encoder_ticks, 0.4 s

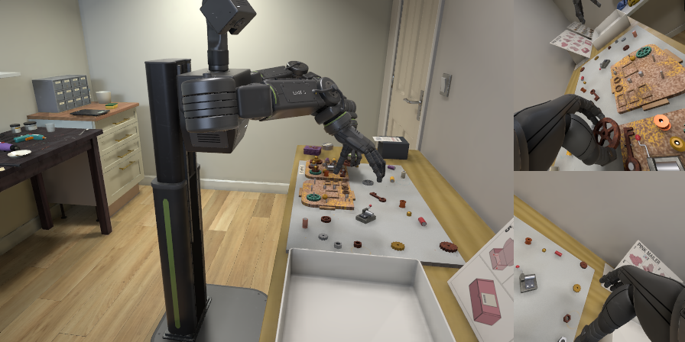R joints 129 73 -124 131 66 -73 73, 459 -283 1018, 0 1 -100, 98 -20 0, 81, tips 13 -10 103, 18 89 104, 3 90 105, -11 90 102, -24 88 86. L joints 103 56 -119 109 104 -34 -22, 489 161 901, 1 1 -100, -42 91 0, 45, tips 12 -9 105, 21 -66 106, 5 -67 105, -8 -35 48, -18 -34 43. Torso joints 690. Base. Camera 348 -1101 1314, -15 93 -35, 99 16 0
3519,2882,640,3542,2794,1221,2878,81,13,-10,103,18,89,104,3,90,105,-11,90,102,-24,88,86,3217,2680,689,3289,3234,1656,1792,45,12,-9,105,21,-66,106,5,-67,105,-8,-35,48,-18,-34,43,690,0,0,2048

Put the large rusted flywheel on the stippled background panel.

3517,2882,639,3543,2790,1224,2880,81,13,-10,103,18,89,104,3,90,105,-11,90,102,-24,88,86,3258,2641,640,3507,2920,1697,2196,30,15,-22,104,20,-56,104,5,-66,104,-9,-36,46,-18,-36,43,692,0,0,2048
